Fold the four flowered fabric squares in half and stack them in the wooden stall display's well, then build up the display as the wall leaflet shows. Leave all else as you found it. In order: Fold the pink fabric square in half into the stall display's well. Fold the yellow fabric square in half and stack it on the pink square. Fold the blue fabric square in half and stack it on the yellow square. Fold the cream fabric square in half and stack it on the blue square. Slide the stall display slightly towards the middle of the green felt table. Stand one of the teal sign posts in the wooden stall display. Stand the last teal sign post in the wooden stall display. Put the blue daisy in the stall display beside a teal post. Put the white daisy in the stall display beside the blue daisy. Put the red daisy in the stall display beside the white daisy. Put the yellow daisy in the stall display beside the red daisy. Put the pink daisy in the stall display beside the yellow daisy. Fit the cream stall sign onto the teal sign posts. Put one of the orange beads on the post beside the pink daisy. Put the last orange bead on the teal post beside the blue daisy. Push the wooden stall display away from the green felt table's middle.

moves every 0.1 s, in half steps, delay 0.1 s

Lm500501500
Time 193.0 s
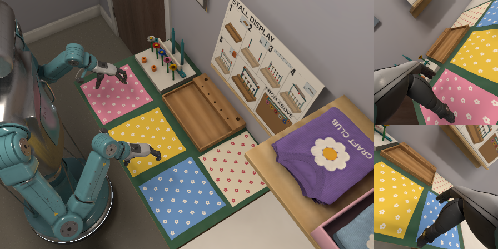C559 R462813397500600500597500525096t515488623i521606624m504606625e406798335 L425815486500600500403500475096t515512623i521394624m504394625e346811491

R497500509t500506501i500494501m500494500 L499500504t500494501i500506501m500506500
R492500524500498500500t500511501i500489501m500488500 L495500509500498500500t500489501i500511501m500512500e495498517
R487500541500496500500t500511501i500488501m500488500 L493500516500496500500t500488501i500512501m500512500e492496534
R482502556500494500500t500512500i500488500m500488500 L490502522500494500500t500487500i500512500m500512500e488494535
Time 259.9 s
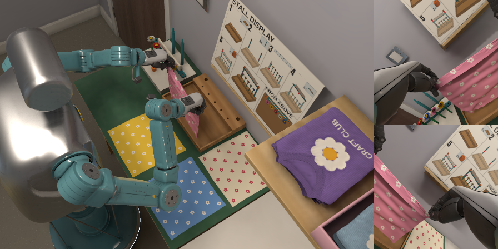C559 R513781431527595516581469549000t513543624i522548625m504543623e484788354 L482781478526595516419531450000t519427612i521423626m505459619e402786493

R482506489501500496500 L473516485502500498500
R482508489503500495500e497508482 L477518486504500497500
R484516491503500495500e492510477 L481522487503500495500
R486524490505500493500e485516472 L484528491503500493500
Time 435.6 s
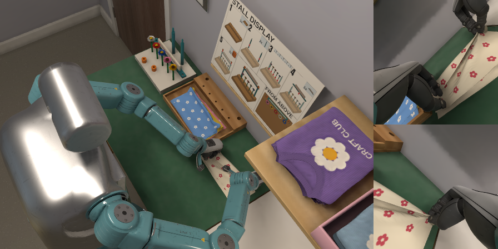C559 R571841384500600500586500552000t514534623i521545624m505544624e525769307 L533844417505600503414506449008t510486624i519469614m505458619e450780444

L500502500498500502500
hold
L500502500500500500500
hold
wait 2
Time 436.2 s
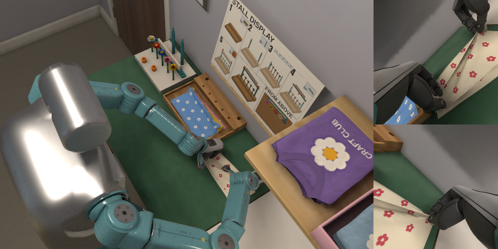C559 R571841384500600500586500552000t514534623i521545624m505544624e525769307 L533844417503600502414504449008t509486624i519469614m505458619e451780444

Li501487507m500489504
Li501491504m500490502
Li500488506m500488504
Li500483508m500483508
Li500483507m500483507
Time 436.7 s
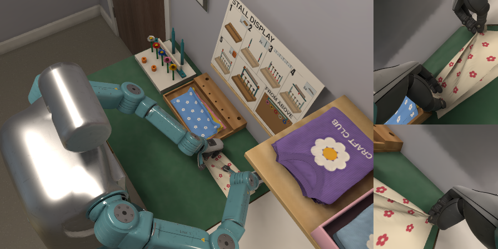C559 R571841384500600500586500552000t514534623i521545624m505544624e525769307 L533844417503600502414504449017t509486624i520460618m505449621e451780444

Li500482506m500483505
L500502502i500481504m500484503
Li500481503m500484503
Li501481501m500484502
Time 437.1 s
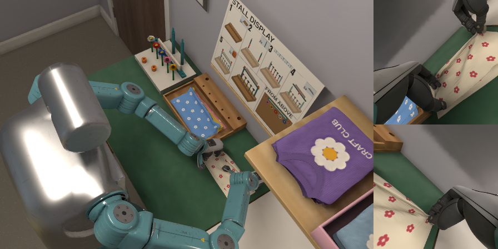C559 R571841384500600500586500552000t514534623i521545624m505544624e525769307 L533844416504600502414504449038t509488624i520436628m505433627e451780444

Li501481500m500484502
Li501481499m500484501
Li501481498m500484500
Li501484497m499485499
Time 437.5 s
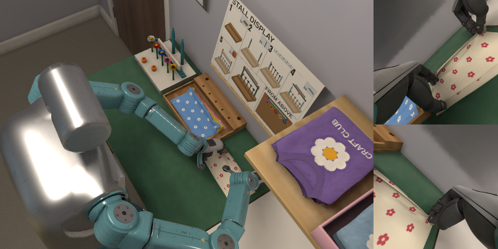C559 R571841384500600500586500552000t514534623i521545624m505544624e525769307 L533844416504600502414504449057t509489624i520416629m505417629e451780444

Li500486497m499485498
Li500489497m499486498
Lm500489498
Lm500493498
